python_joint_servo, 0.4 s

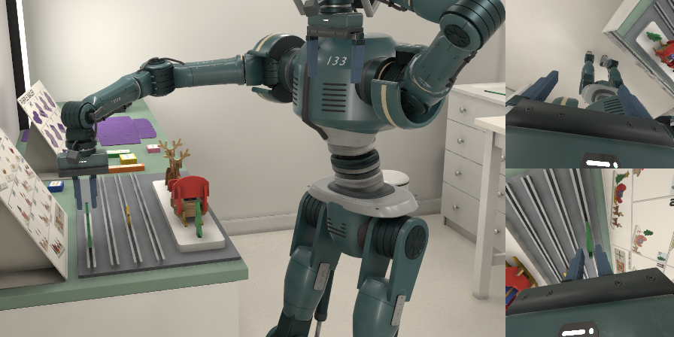R joints 86 37 -96 63 -88 82 -40, 584 -285 118, -1 0 -100, 91 -40 -1, 22. L joints 136 49 -82 125 -39 105 -95, 237 166 431, 0 0 -100, 0 -100 0, 110. Torso joints 475. Base. Camera 1205 1122 620, -60 -75 -27, -78 62 -1
right.servo_j([1.509, 0.637, -1.682, 1.091, -1.541, 1.422, -0.701])
right.gripper.move(0.022)
left.servo_j([2.367, 0.857, -1.423, 2.180, -0.685, 1.826, -1.652])
left.gripper.move(0.110)
torso.move(0.475)
base.move(0.000, 0.000, 0.000)

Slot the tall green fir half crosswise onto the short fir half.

right.servo_j([1.499, 0.636, -1.684, 1.088, -1.544, 1.411, -0.702])
